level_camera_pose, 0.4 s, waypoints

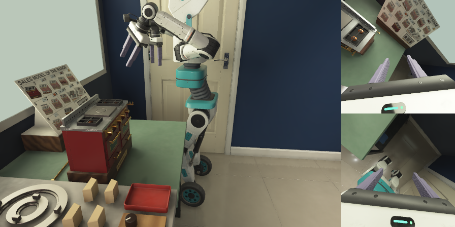R -101 262 1545, 0 100 1, -48 0 88, 104. L -219 172 1111, -51 82 25, -49 -52 70, 63. Base. Camera 592, 0 38 92, 100 1 0
R475566636500600501452500588104 L445543528449582525451448570063 B500500500

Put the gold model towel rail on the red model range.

R475566636500600500452500588104 B557504582
